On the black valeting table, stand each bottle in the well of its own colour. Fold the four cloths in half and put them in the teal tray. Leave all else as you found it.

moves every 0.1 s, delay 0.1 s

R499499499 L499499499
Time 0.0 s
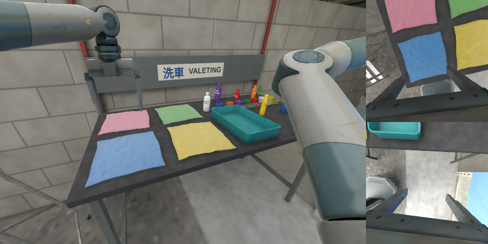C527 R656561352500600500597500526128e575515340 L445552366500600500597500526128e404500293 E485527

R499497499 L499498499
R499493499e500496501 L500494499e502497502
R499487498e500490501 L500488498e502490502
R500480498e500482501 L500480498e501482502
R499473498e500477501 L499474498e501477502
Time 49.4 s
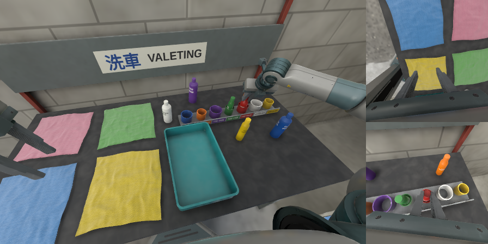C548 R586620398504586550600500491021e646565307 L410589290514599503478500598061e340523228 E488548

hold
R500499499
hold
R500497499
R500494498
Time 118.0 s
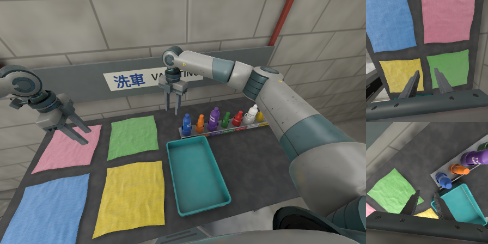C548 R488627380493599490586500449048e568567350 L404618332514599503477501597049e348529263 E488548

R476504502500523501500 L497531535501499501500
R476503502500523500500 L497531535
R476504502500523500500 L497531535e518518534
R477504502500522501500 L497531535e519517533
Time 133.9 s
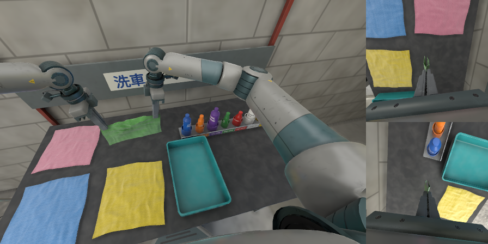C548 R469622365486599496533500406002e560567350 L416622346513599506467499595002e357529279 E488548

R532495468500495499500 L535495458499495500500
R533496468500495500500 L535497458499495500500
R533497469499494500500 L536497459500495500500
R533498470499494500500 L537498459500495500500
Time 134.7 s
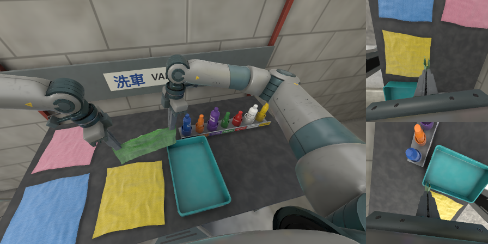C548 R490621346487599494545501410002e581568348 L439621321511599507456499590002e360523280 E488548

R534500489499489500500 L544499470500489499500e529493529
R534499494499488500500 L546500472500488499500
R533499499500486500500 L548500476500486499500
R532499503500484500500 L550500478500484500500
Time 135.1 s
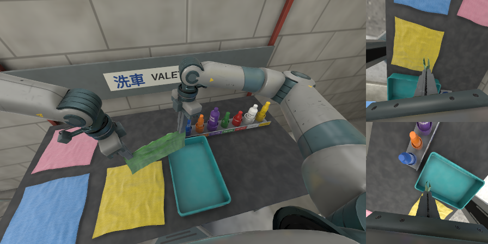C548 R501621343488599492555500417002e591568346 L453621311511599508445499584002e368520289 E488548

R530499507500483500500 L551500480500483500500e553497542
R529499509500483500500 L551500481500482500500e557498541
R527499509500482499500 L551499482500482499500e559498537
R524499508501481499500 L551499483500481499500e561499534
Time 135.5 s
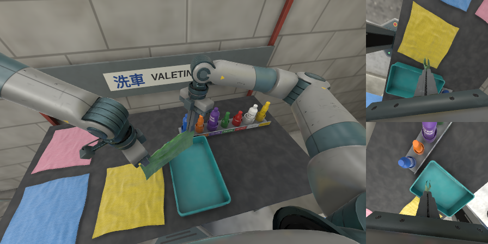C548 R510621345489599489570500428002e600568343 L469621305509599510430499572002e385519303 E488548

R522499508501481499500 L551499484500481499500
R520499508501481500500 L550500484500481499500
R519499508500481499500 L551500485500480499500
R517500507500480499500 L551501486499479499500e564506521
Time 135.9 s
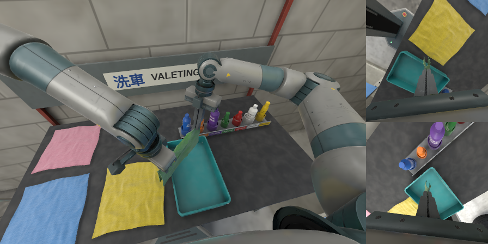C548 R517621348492599488584500445002e604567341 L486621301507599512417499556002e406518314 E488548

R515500506500479498500 L551501486499479499500e564505517
R513500505500478498500 L552501487499479498500e562505513
R512501503500478498500 L552501488500478497500e559508510
R510501502500478497500 L552502489500478496500e556509507
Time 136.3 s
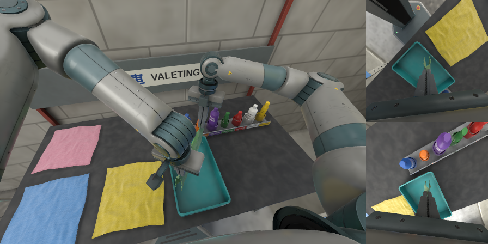C548 R522621350497599486594498466002e606566340 L503622297505599513406500535002e427520320 E488548

R509502501500478497500 L550502490499478496500
R507501500500479497500 L548502492499479496500
R506501498500480497500e496494503 L545502493500480496500
R505501497500482496500e496487504 L542502494500482496500
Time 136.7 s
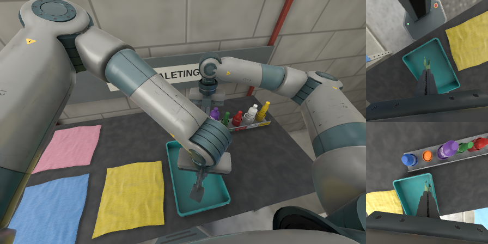C548 R525622351503599486599496490002e605566340 L519623295505599513401504511002e445523322 E488548

R505501496500483496500e495488504 L538502495500483497500
R504501497500485497500e496492503 L534502496500485497500
R504501496500487498500 L529501497501487497500
R503501497500489498500 L526501498501489497500
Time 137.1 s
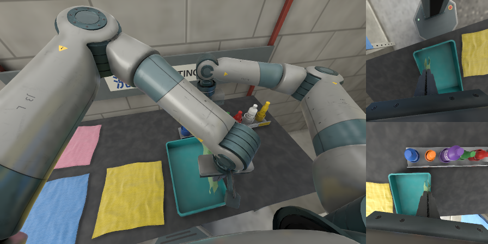C548 R527623350509599487599492509002e603562342 L532624294506599514401507492002e458526322 E488548

R503500497501490498500e499497501 L521500499501490498500
R502500497501492498500e500494501 L517500498500492498500
R501499497501494499500e500489501 L512500498500494499500
R500499497500496499500 L509500498500496499500
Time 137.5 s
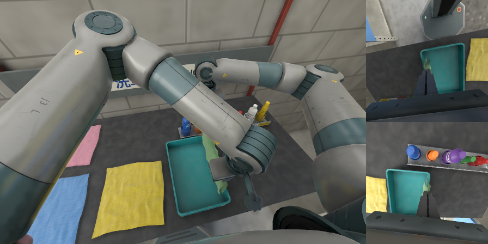C548 R528623349512599488598490519002e603561342 L539624293506599516402509481002e465527321 E488548

Re499493501
hold
hold
hold
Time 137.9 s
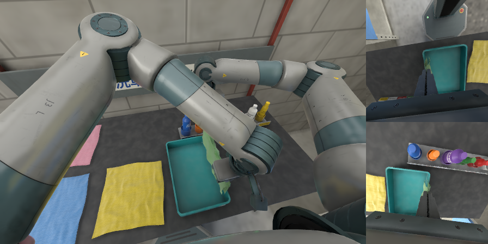C548 R528623349513598488597489522002e603559342 L540624293506598516403510479002e467528320 E488548

hold
hold
hold
R498499499 L498499498
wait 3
L499500498
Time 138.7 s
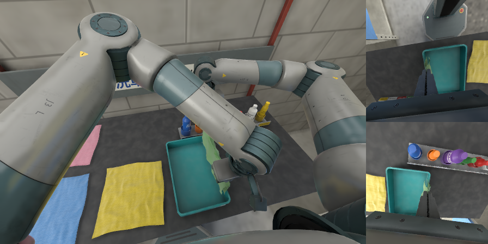C548 R528624349513598488597489522002e602559342 L540624293506598516403510479002e467528320 E488548

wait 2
R499502499 L499500498500500499500
R498506499 L499502498500500498500
R498510499 L498506498
R497512499501500499500 L498511499500500498500
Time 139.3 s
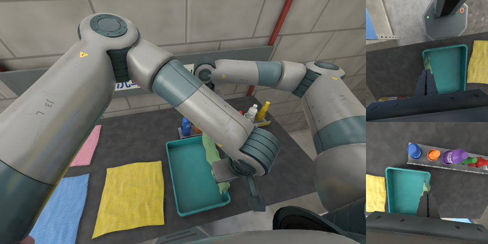C548 R528625349513598488597489522002e602559342 L540625293507598516403511479002e467528321 E488548

R497515499 L498515499500500498500
R497518498501500498500 L498519499500500497500
R496521498501500498500 L497521499500499497500e493526506
R495522498501500497500 L496522498500499497500e489537508
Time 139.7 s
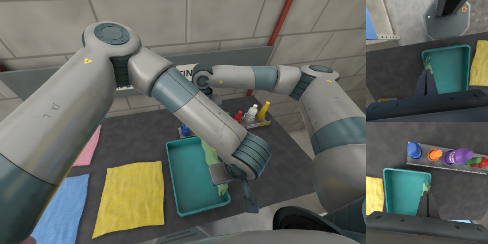C548 R527630349515598489597488522002e601562343 L540630293510598517403513479002e466531321 E488548

R493523498501499497500 L494522498501499497500e484545509
R491521497501499496500e484510505 L492522497501500496500e480551507
R488520496501499496500e481509506 L489520496501500496500e476551507
R486517496502500496500 L487518496501500495500e472550505
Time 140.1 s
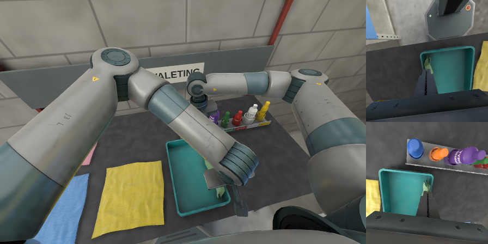C548 R526636348518598489596485522002e597565344 L538636293512598517404516478002e462544324 E488548

R484517495502500496500 L484517495501500495500e473539503
R483515495502500495500 L483517495501500495500e474528502
R482515495501500495500 L482516495501500496500e476522501
R482514495501500496500 L483515495501500496500e476518501
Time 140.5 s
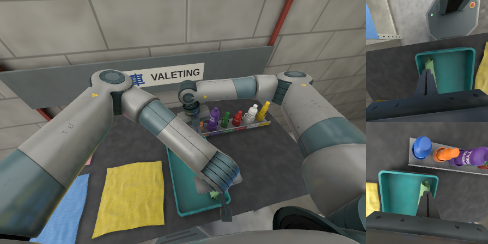C548 R521643347523597491595480522002e590568346 L534643292518597518405521478002e454558325 E488548

R482515495501500496500 L482515495501499496500e477517500
R483515495502500496500 L483515494501500496500
R483515495501500496500 L482515495501500496500
R482515495501500496500 L483515494501500496500
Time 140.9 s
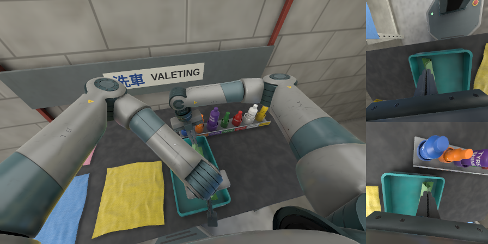C548 R515648346528596492594474521002e581571348 L528649291522596519406526479002e447563325 E488548

R482515496501500496500 L482516495501500496500
R482515496501499496500 L483516495501500496500
R483515495502499496500 L483516495501500496500e469527494
R483516495 L483516495501500496500e467534490
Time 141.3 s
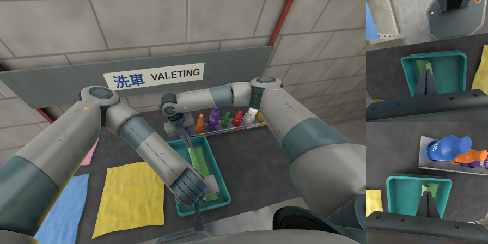C548 R510654345532594493593470521002e572575348 L523654290527594520407531479002e440570325 E488548

R483516495501500497500 L483517495501500496500e465534489
R483516495501500497500 L483517495e467530489
R483516496501500497500 L483516495500500497500e468529486
R484515496 L484515495500500497500e466532483
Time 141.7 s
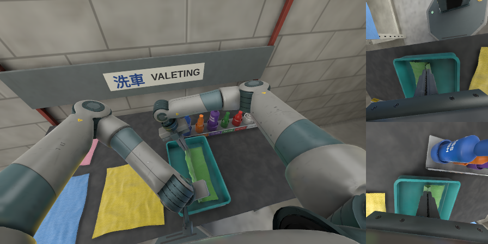C548 R504659343536593494592466521002e564578348 L517660288530593521408535479002e430580321 E488548

R486514496501500498500 L486514495
R488511496 L488512496501500498500
R491509497501500498500 L491509497
R494506498 L494507497
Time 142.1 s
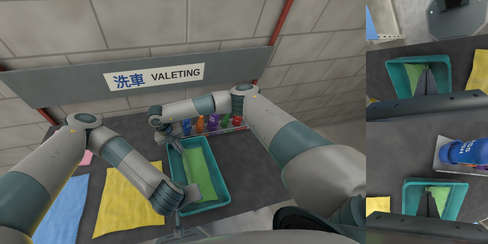C548 R500664342538592494591464521002e558582347 L513664287533592521409537479002e421589317 E488548

L496504498500500499500
R498501499
hold
hold
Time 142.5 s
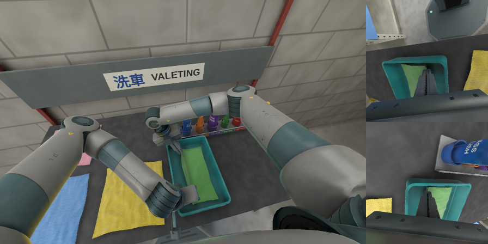C548 R499665342539592495591463521002e555583347 L512666287534592522410538479002e418591315 E488548

hold
hold
hold
L501499499
R501499500
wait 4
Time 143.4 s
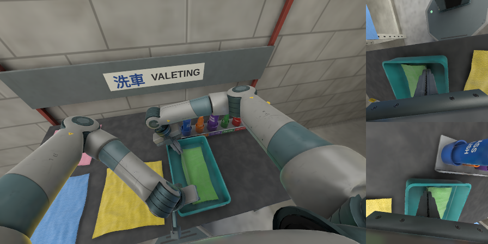C548 R499665342539592495591463521002e555583347 L512666287534592522410538479002e418591315 E488548

R500499499500500500522 L501500499500500500522
hold
hold
L500499499
R500498499 L499497499
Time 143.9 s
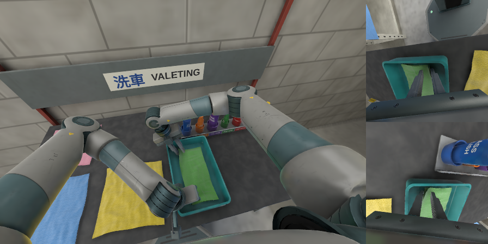C548 R499665342539592495591463521024e555583347 L512666287534592522410538479024e418591315 E488548

R498495499e496493502 L498494499500499501500
R497490498e494484504 L496489499500499502500
R494484498499500501500e494477506 L494483498500500502500
R493477497499500502500e496479505 L492477497500500503500
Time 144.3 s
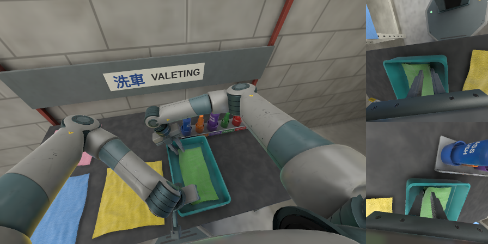C548 R498664342539592495591463521024e554581347 L511664287533592522410537479024e419590316 E488548

R491470497499501503500 L489471497499501503500
R493467499499504505500 L486468498499504505500e497463511
R499468503499510507500 L480469501499510507500e491449512
R507473507499515508504 L477473503499515509504
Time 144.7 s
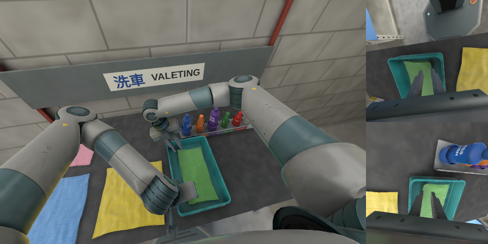C548 R496655342535593493592467519024e554574349 L507655286529593520408533481024e419583319 E488548

R513479509499519509500 L476479506499519509500
R516485510499520509505 L476484508499520509505
R517487509500521509500 L476487510500521509500
R517489508501522509505e529500497 L474489512500521509505e484449499
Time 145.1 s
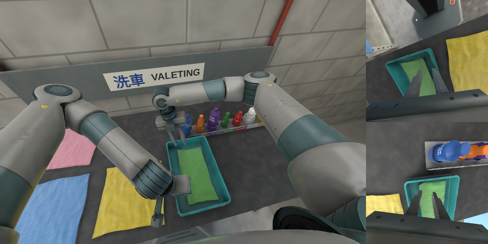C548 R499648345523596486597477500033e566571350 L499648289523596514403523500033e415566321 E488548

R516489507501522509500e542499494 L473490513501522509500
R514490506501522508505 L471491515501522509505
R512491506502522508500 L469491516502522508500
R508493505502522507504 L466492519502522507504
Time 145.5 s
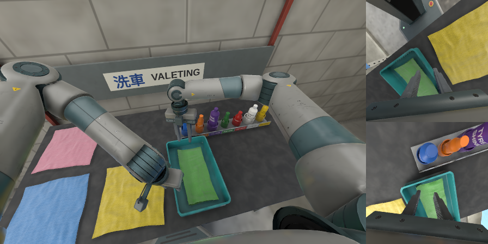C548 R504645348510598483596486476043e580570348 L491645293516598510404514524043e410550321 E488548

R504494505502523506500 L463493521502522506500e469462485
R500495505502523505500 L460495523502523505500e466465481
R497496504502523504500 L458496525502523504500e463467478
R493497503502523503500 L455497527502523503500
